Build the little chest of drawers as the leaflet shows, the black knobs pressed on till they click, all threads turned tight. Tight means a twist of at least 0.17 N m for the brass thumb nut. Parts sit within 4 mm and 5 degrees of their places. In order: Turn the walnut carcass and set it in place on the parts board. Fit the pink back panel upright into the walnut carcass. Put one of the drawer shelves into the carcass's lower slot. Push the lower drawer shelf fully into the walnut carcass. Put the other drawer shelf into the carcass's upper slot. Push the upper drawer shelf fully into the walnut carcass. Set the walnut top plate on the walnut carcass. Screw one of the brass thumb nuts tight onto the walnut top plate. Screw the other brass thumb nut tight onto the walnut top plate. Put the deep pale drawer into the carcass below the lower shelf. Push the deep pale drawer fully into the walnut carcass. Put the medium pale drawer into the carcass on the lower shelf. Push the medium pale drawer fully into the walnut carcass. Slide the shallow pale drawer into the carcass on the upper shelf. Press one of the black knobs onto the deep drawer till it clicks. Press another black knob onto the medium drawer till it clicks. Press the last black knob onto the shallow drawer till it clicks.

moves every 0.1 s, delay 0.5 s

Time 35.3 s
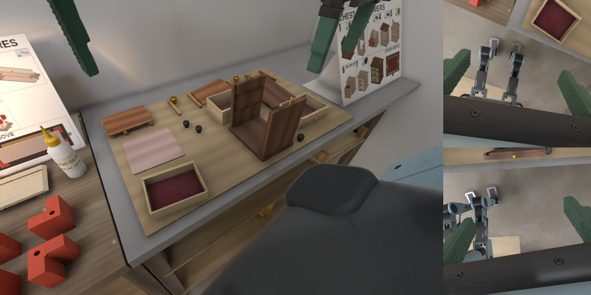C546 R546538337500600500573501569110e613497303 L457526291500600500573500568110e420494227 E457546

hold
R500497500 L500497500e498503503
R500491500e502498504 L501491499e496505508
R500483499e503493506 L501483499e497502509
R500477500e502487505 L500476500e500496509
R501473500501500500500e501482502 L500473500500500501500e503491508
R500475499e501481501 L500476500e503488505
R500478500e501481501 L500479500e502487503
R500480500e501481501 L500480500e502487502
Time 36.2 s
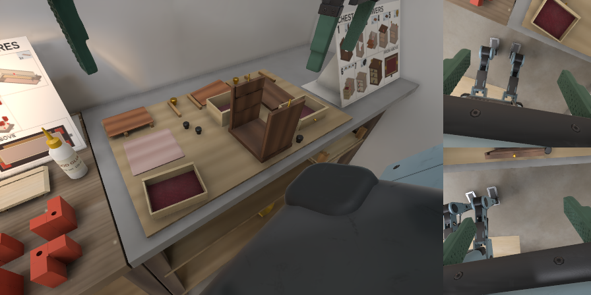C546 R546537337499600500573501569110e613499304 L456525291500600500573500568110e419498229 E457546

R500481500e501481501 L500480500e502485501
R500481500e501480502 L500481500e502483499
R499486501499500500500e501481503 L499487501e500484498
Re500489504 L499495502500500499500e499491499
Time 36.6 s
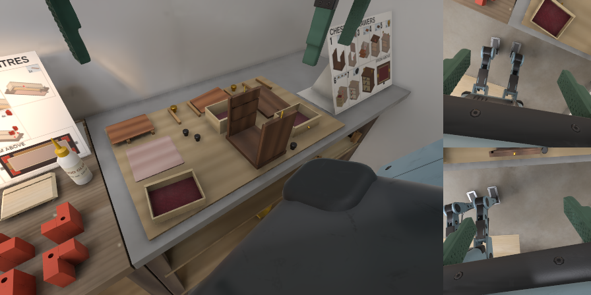C546 R544536339499600501573500569110e612501307 L455524293499600501573500568110e418504234 E457546

R499501501
L499502500
hold
hold
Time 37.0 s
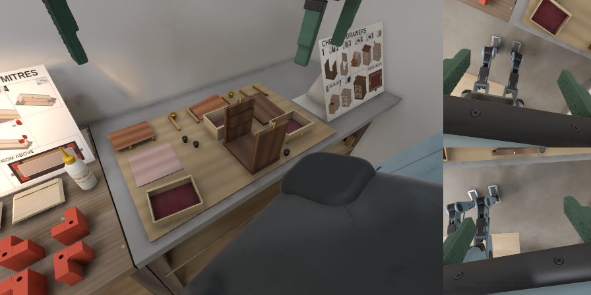C546 R542537342499600500573500569110e609503310 L452525295499600501573500568110e417507237 E457546

hold
B500499500
B501496499
B503491497
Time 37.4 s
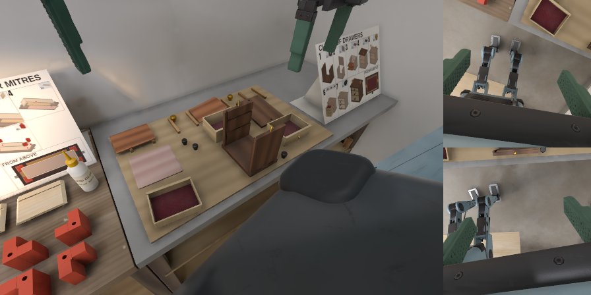C546 R541540343499600499573501569110e609503312 L451528297500600500573500568110e415508238 E457546

B505487495
B506483494
B506480493
B507477492
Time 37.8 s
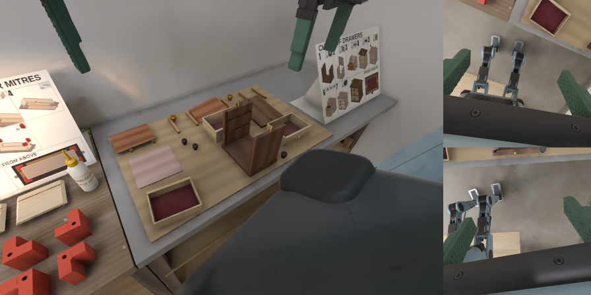C546 R541539343499600500573501569110e609503312 L451528296500600500573500568110e415508238 E457546

B509473491
B510470490
B510468490
B510466489
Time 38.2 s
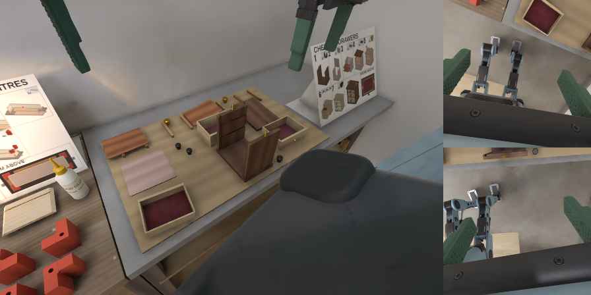C546 R541539343499600500573501569110e608503311 L451528296500600501573500568110e415508236 E457546

B511465488
B512464487
B512462487
B512461487
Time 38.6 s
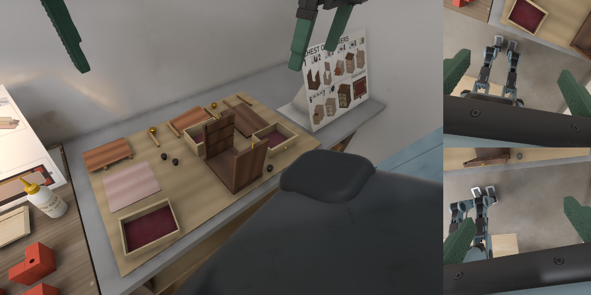C546 R541539343499600500573501569110e608503311 L451528296500600500573500568110e414508236 E457546

B512462488
B512463488
B512464488
B511465488
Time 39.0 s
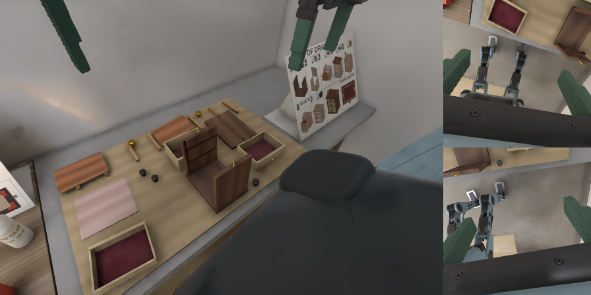C546 R541539343499600500573501569110e607503311 L451528296500600501573500568110e414508235 E457546

B510466488
B510468489
B509471490
B508475492
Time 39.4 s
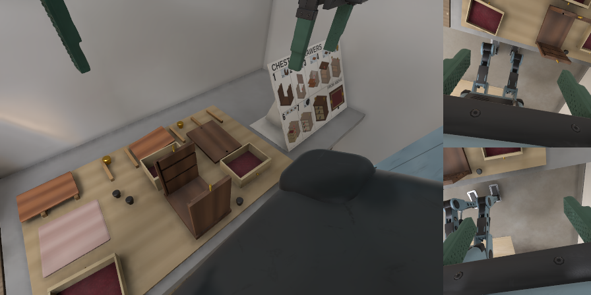C546 R541539343499600500573501569110e607503311 L451528296500600500573500568110e414508235 E457546

B507478493
B507481493
B505484494
B504488496
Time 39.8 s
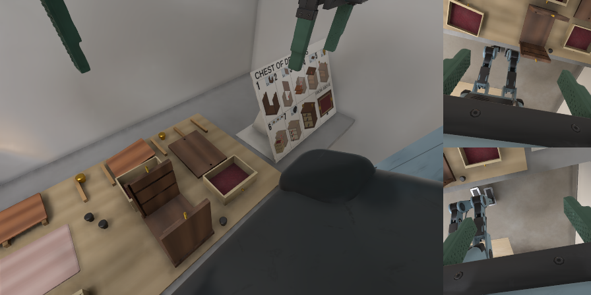C546 R541540343499600500573501569110e607503311 L451528296500600500573500568110e414508236 E457546

B503492498
hold
hold
hold
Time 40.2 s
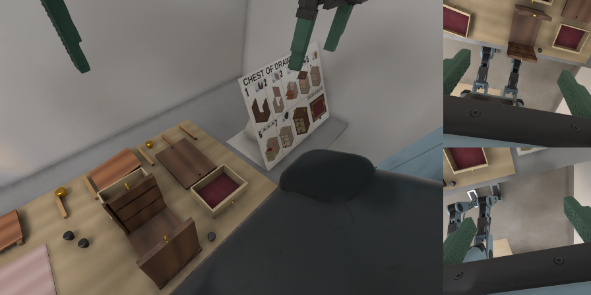C546 R541539343499600500573501569110e608503311 L451528296500600500573500568110e415508236 E457546

hold
hold
L495504494500498500460e492498492
L489508484500497500460e483493480
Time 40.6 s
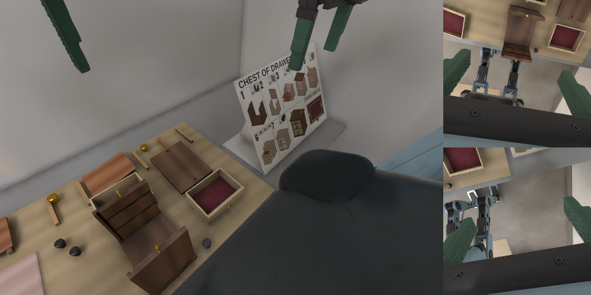C546 R541540343499600500573501569110e609503312 L451528296500600500573500568110e415508237 E457546

L480513473500494500460e473491466
L474518464500492500470e468490455
L471521460500491499500e466498452
L470522459500491499500e467509456
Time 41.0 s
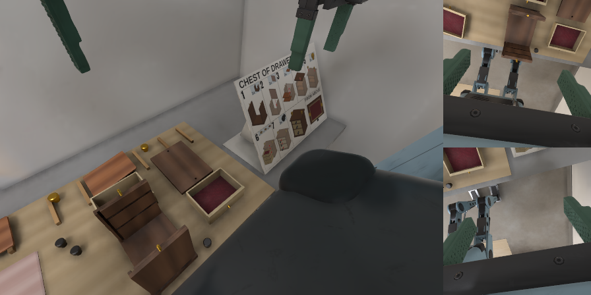C546 R541539343499600500573501569110e609503312 L451528296500600500573500568110e415508237 E457546

L470522459499491500500e470514457
L470521459499491500500e474514456
L471521459500491500500
L471521459500491500500
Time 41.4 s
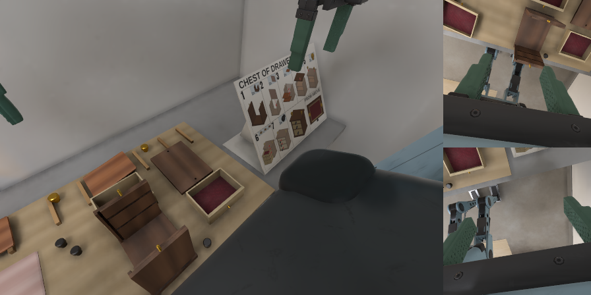C546 R541540343499600500573501569110e609503312 L442535283499600501566500575060e404504224 E457546

L470522459499491500500
L470522459499491500500
L470522459499490500500e492519449
L470521459499490500500
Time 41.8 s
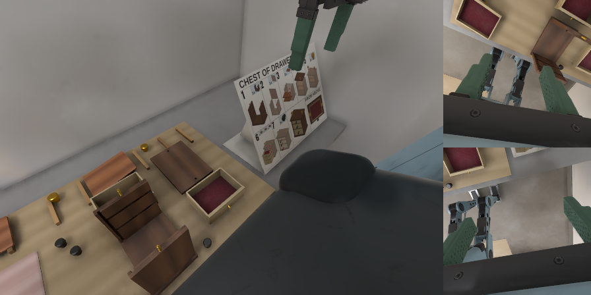C546 R541539343499600500573501569110e609503312 L429544265500600501555500584060e391509204 E457546

L471521459499491500500
L472521461499492500500
L478516470500494500500
L486510480500496500500
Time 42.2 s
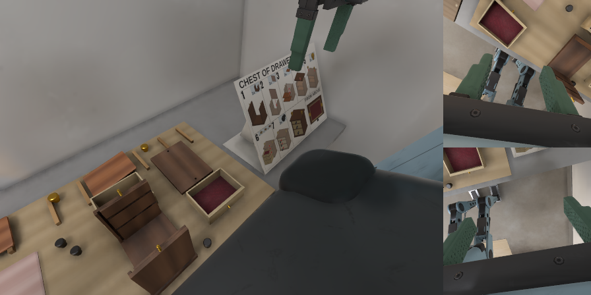C546 R541540343499600500573501569110e609503312 L416554247500600500542500591060e383519183 E457546

L494504491
L498501498499499501500
hold
L500500500500500500500
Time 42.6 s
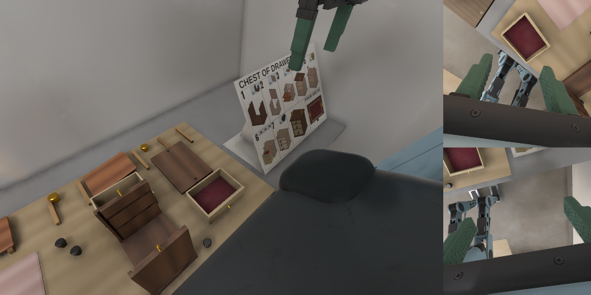C546 R541539343499600500573501569110e609503312 L403563230500600500530500595060e383528161 E457546

hold
hold
hold
R501501501500501501500
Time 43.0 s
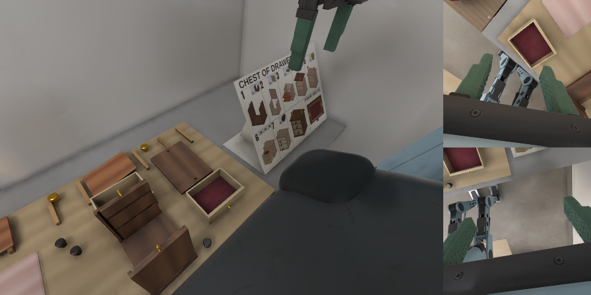C546 R541539343499600500573501569110e609503312 L400565226500600500527501596060e384532154 E457546

R503502501499502501500
R505504501499503502500
R505505501498503503500
R506506501498503503500
R506508502497505504500
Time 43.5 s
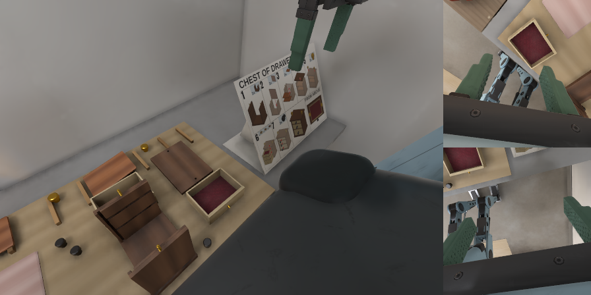C546 R541539343499600500573501569110e609503312 L401565226500600500527500596060e384532154 E457546

R505510501497505504500
R505511501497505505500
R504512501496505505500
R502513501495504505500
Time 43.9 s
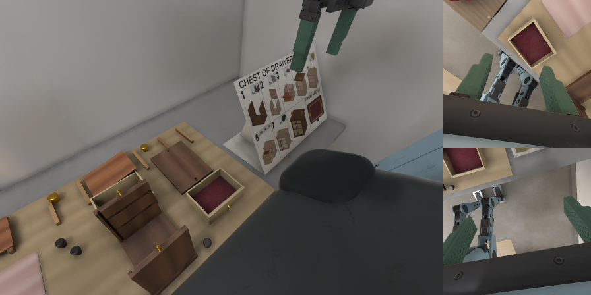C546 R542541343496600498575504566110e611507312 L401565226500600500527500596060e384532154 E457546

R499515500495504505500e505523506
R495515499495504505500e503529510
R492516498494503505500e499528512
R489516497494501505500e497526512
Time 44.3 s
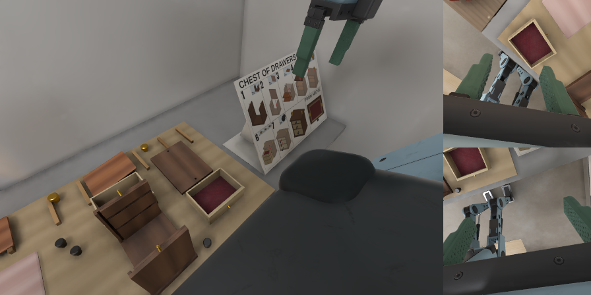C546 R545545344489599494579512560110e615515313 L401565226500600500527500596060e384532154 E457546

R486514497495500504500e494525514
R482513496495500503500e491527517
R479512494495499503500e487524519
R477510493496498502500e484520519
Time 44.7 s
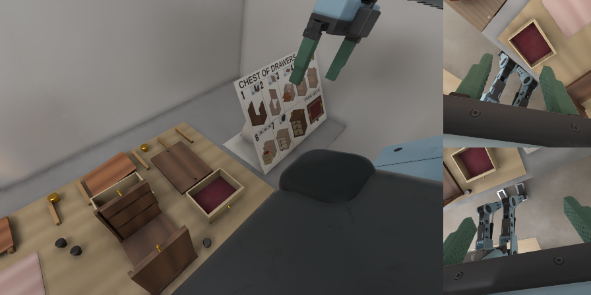C546 R544551344481597488581523554110e618526316 L401565226500600500527500596060e384532154 E457546

R475509492498497501500e481516519
R474507491498496500500e478513520
R473504490499495499500
R473502490500495498500e473508521
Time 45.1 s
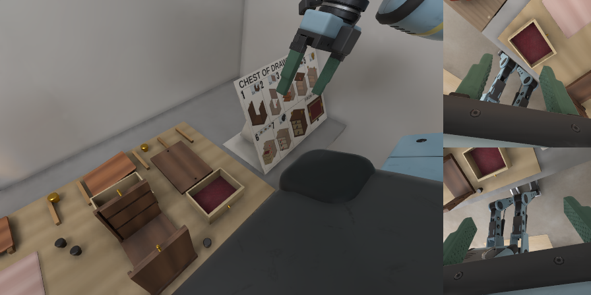C546 R538557342475595480580532551110e615537322 L401565226500600500527500596060e384532154 E457546

R474501489501496497500e477495517
R475497488503496497500e476489515
R475496487504495497500e473488515
R478497488505495496500e474487513
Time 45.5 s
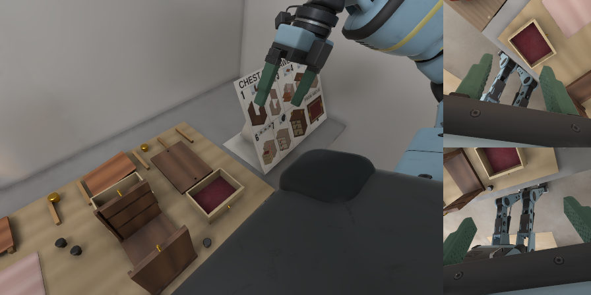C546 R527562339474593475577536553110e607545331 L400566227500600500527500596060e384532155 E457546

R481497490505496495500e477486511
R484495491506497496500e476486509
R486495492506498496500e480484507
R488496492506498496500e482483505 Le500500499
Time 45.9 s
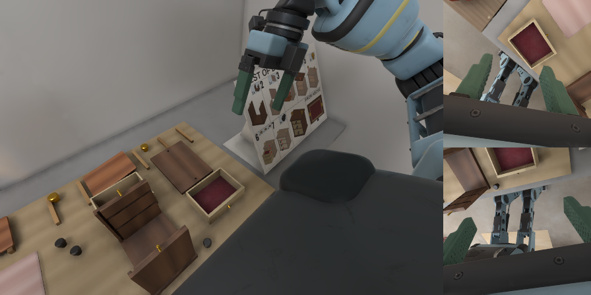C546 R516561334480595475575531558110e596545339 L401565226500600500527500596060e384532154 E457546

R490496493506498496500e483484503
R492497495506499496500e484485502
R493496496506500497500e487486501
R495497496505500497500e490486500 Le501498499
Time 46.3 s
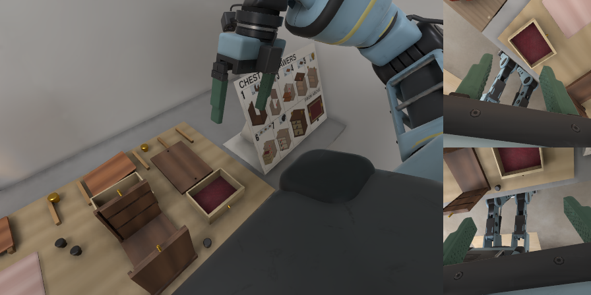C546 R508560330488598482573521565110e585539344 L401565226500600500527500596060e384532154 E457546

R496497497504499497500e492489500
R497497498504499498500e494492500
R498499499503500499500
R499499500
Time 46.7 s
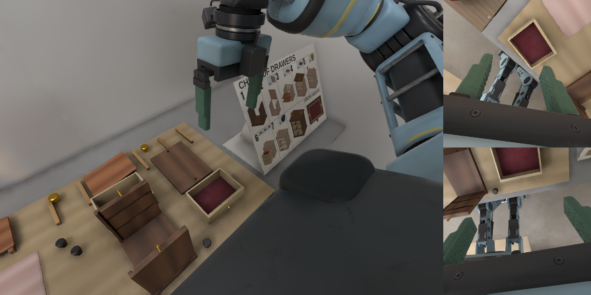C546 R503559327495599491572510568110e577532345 L400566226500600500527500596060e384532154 E457546

hold
hold
E501500
E514501
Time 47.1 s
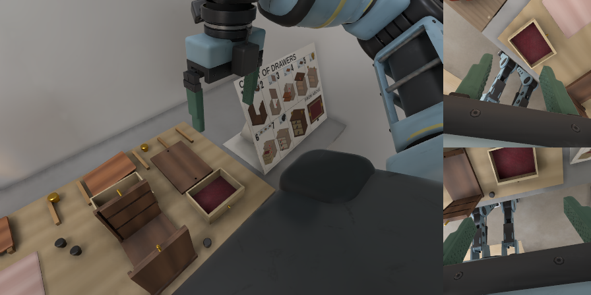C546 R502557325499600498572502569110e573527345 L401565226500600500527500596060e384531154 E457546

E541504
E575508
E603511
E616513
E611512
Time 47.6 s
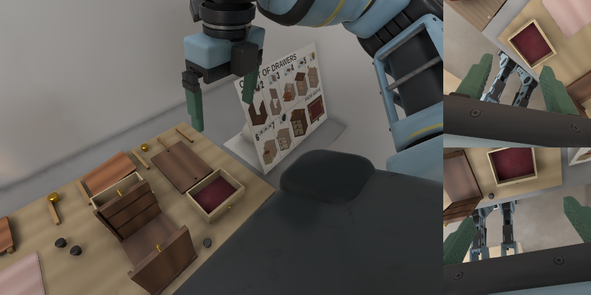C546 R502556325499600499572501569110e573526345 L401565227500600500528500596060e384531155 E457546

E588510
E553506
hold
hold
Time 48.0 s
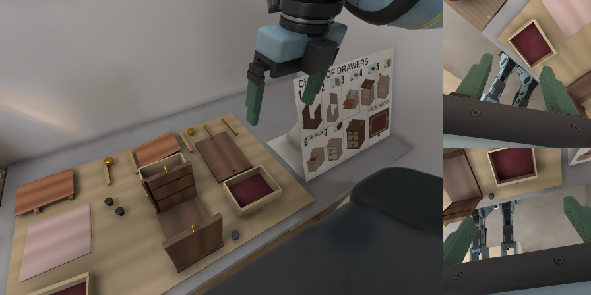C548 R531556320499600499591501542110e605526316 L404564259500600500557500582060e365530196 E475548

hold
hold
hold
hold
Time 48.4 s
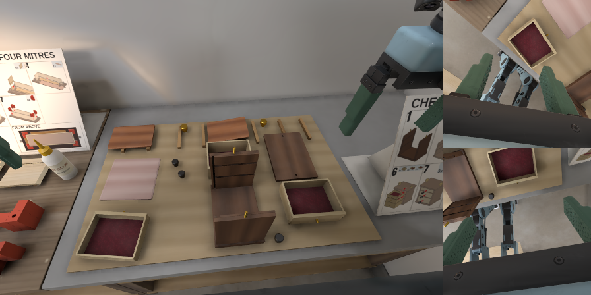C550 R560555304499600500600501508110e628525274 L419564291500600500582500557060e361530246 E496550

R496502504500494499460
R491505509500487499460e493498509
R484510515500479500460e488500515
R479513520500471500460e484502520
R477514523500467500461
R477514524501467500500
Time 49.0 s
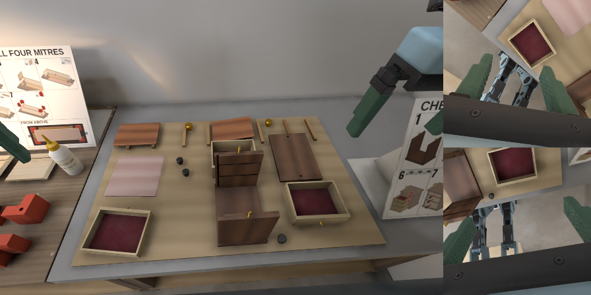C550 R561555303499600500600501507109e629525272 L420563292500600500583500556060e361530248 E497550

R476515523501466500500
R476515522501466500500
R477515522501467499500
R476515521501468499500e476506518
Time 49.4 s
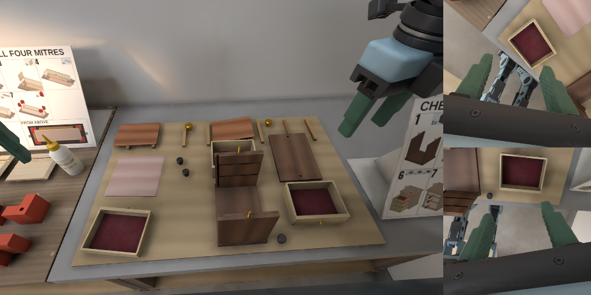C550 R554560310500600499591501542051e623525279 L420564293500600500583500556060e361530248 E497550

R473517517500470500500e475506517
R470519511500473500500e475508516
R465523503501477500500e475510515
R461525496501481500500e471509515
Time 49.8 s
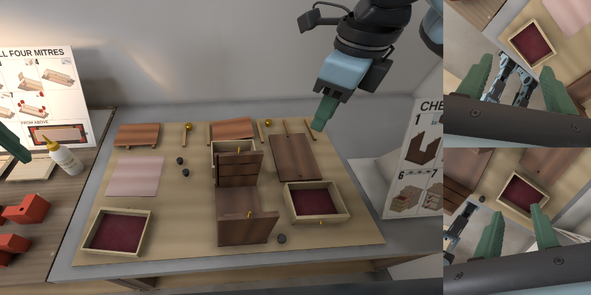C550 R543566320500600499558500581034e613529289 L420564293500600500583500556060e361530248 E497550

R459527490501485500500
R459526487500488500500
R467521489500491500500
R478514493500494501500
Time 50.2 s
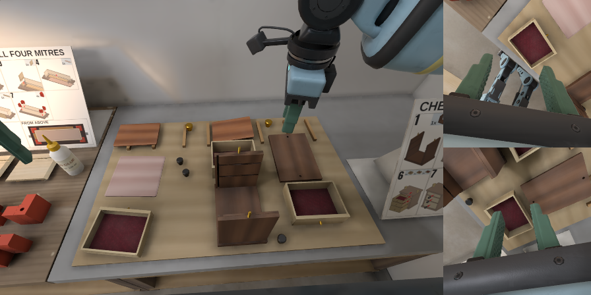C550 R531574327501600500518500598034e602532297 L420564293500600500583500556060e361530248 E497550

R490507496
L501500500
hold
hold
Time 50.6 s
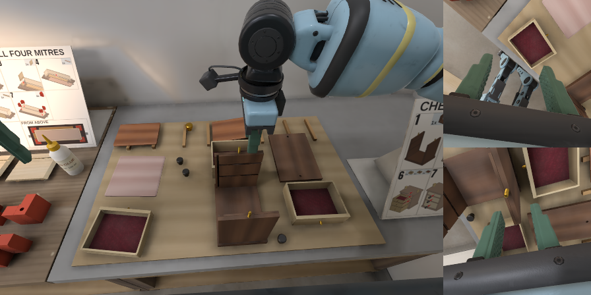C550 R515584323502600500498500600034e589537303 L420564293500600500583500556060e361530248 E497550

R500504500
R500510500
R500517500
R500521499
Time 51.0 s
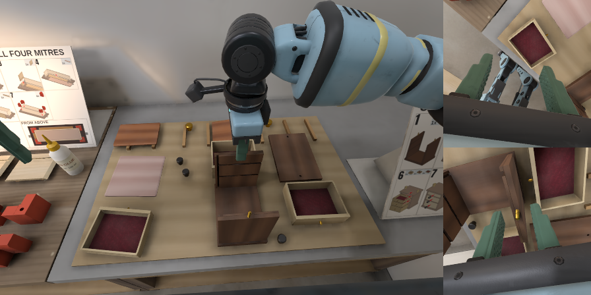C550 R509588321501600500493500600034e584539305 L420564293500600500583500556060e361530248 E497550

R500522499e501508500
R500521499
R500517500
R500514500
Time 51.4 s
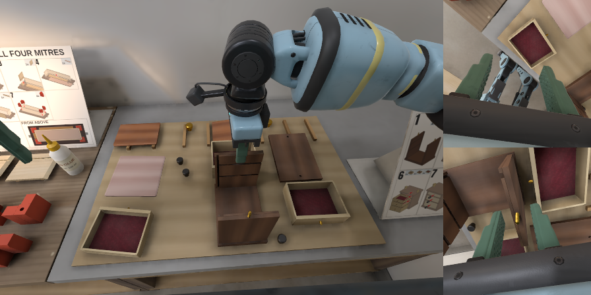C550 R509591321501600500493500600034e585540305 L421564293500600500583500556060e361530248 E497550

R500508500
hold
hold
R500499500500500501466
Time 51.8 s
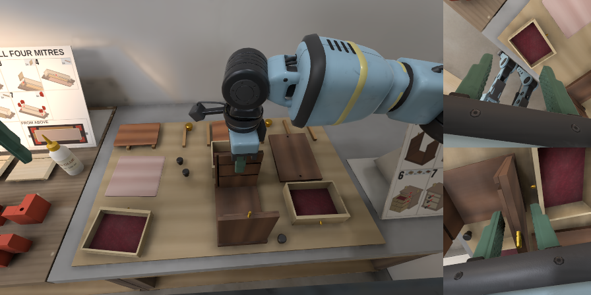C550 R509600321501600500493500600034e585544305 L421564293500600500583500556060e361530248 E497550

hold
hold
hold
hold
hold
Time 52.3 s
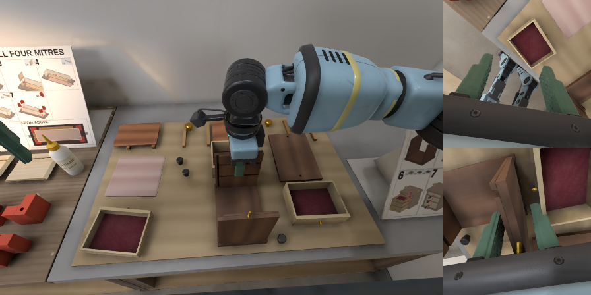C550 R509603321501600500493500600034e585547305 L421564293500600500583500556060e361530248 E497550

hold
hold
hold
hold
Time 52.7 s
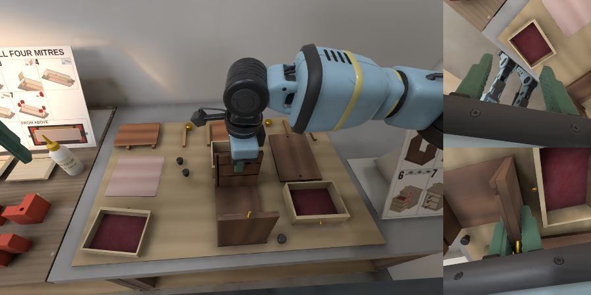C550 R509603321500600500493500600011e585547305 L420564293500600500583500556060e361530248 E497550

R499500500
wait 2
R499493500
R499486499500501500500
R499484496500506500500
R498487494500513500500
R498491492499518500500
R497496490498521500500
R497499489498522500500e499497500
R497500489499522500500
